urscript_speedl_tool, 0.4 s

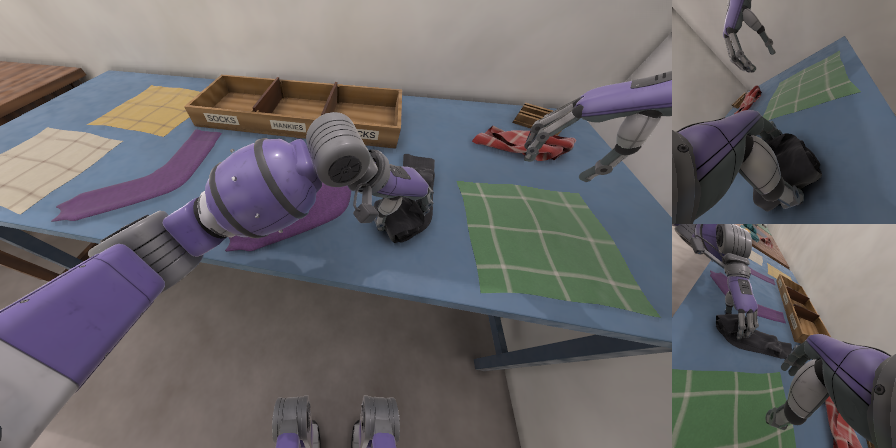R 359 232 290, 0 100 0, -75 0 66, 62, tips 15 9 124, 21 86 125, 4 86 125, -13 86 121. L 129 353 272, 13 99 5, -93 14 -34, 71, tips 15 -5 125, 21 -90 126, 4 -90 125, -13 -88 122. Base. Head 0 54. Camera 374, 0 81 59, 100 0 0

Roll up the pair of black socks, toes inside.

speedl(in_tool([0.000, 0.000, 0.000, 0.00, 0.00, 0.00]), a=5) # right
rq_move(91) # right
set_thumb([0.000, 0.000, 0.000]) # right
set_index([0.000, 0.000, 0.000]) # right
set_middle([0.000, 0.000, 0.000]) # right
set_ring([0.000, 0.000, 0.000]) # right
speedl(in_tool([0.000, 0.012, 0.000, 0.04, -0.01, 0.00]), a=5) # left
rq_move(100) # left
set_thumb([0.000, -0.010, 0.000]) # left
set_index([0.000, 0.013, 0.000]) # left
set_middle([0.000, 0.015, 0.000]) # left
set_ring([0.000, 0.014, 0.000]) # left
set_base([0.000, 0.000, 0.000])
set_head([0.00, 0.00])
